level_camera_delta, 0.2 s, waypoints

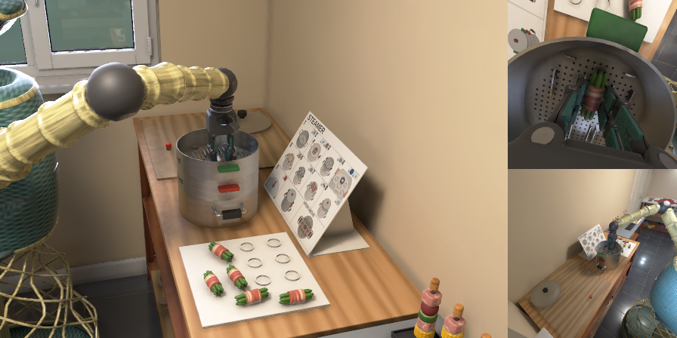R -77 730 1501, -1 100 1, -96 0 -27, 31. Base. Camera 927, 1 45 89, 100 -3 0

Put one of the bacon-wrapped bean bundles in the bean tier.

R500502499500500500498 B500500500
